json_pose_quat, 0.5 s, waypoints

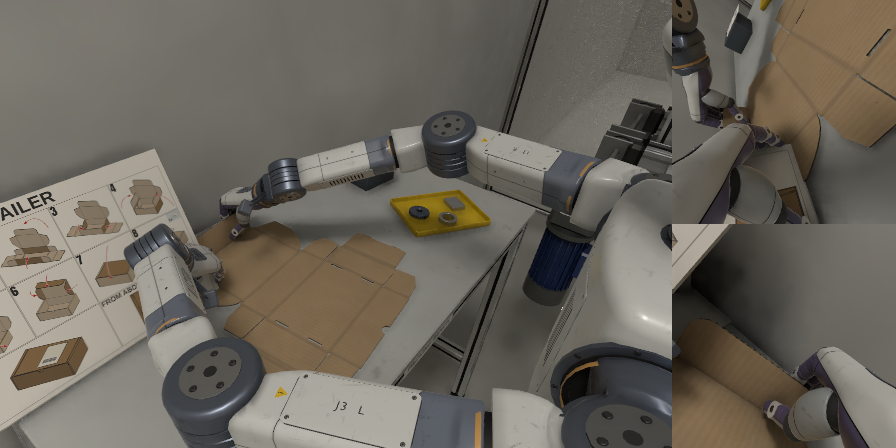R 797 -136 33, 17 1 -99, 99 3 17, 0, tips 27 41 123, 18 54 123, 4 53 125, -12 55 121, -28 61 109. L 725 54 27, 35 1 -94, -1 100 1, 93, tips 21 7 125, 21 -104 123, 4 -99 125, -12 -110 119, -28 -121 89. Base. Camera 171 491 675, 41 -71 -57, -84 -54 7
{"right": {"position": [0.797, -0.136, 0.033], "rotation": [0.058, 0.695, 0.714, 0.063], "gripper": 0.000, "thumb": [0.027, 0.041, 0.123], "index": [0.018, 0.054, 0.123], "middle": [0.004, 0.053, 0.125], "ring": [-0.012, 0.055, 0.121], "little": [-0.028, 0.061, 0.109]}, "left": {"position": [0.725, 0.054, 0.027], "rotation": [0.180, -0.002, 0.984, 0.007], "gripper": 0.093, "thumb": [0.021, 0.007, 0.125], "index": [0.021, -0.104, 0.123], "middle": [0.004, -0.099, 0.125], "ring": [-0.012, -0.110, 0.119], "little": [-0.028, -0.121, 0.089]}, "base": [0.000, 0.000, 0.000]}

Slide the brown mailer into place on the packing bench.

{"right": {"position": [0.804, -0.140, 0.029], "rotation": [0.065, 0.701, 0.708, 0.056], "gripper": 0.034, "thumb": [0.020, 0.017, 0.124], "index": [0.018, 0.078, 0.125], "middle": [0.004, 0.075, 0.125], "ring": [-0.012, 0.072, 0.121], "little": [-0.027, 0.077, 0.109]}, "left": {"position": [0.728, 0.062, 0.022], "rotation": [0.173, -0.012, 0.985, 0.008], "gripper": 0.080, "thumb": [0.015, 0.008, 0.124], "index": [0.021, -0.095, 0.125], "middle": [0.004, -0.097, 0.125], "little": [-0.029, -0.119, 0.090]}}
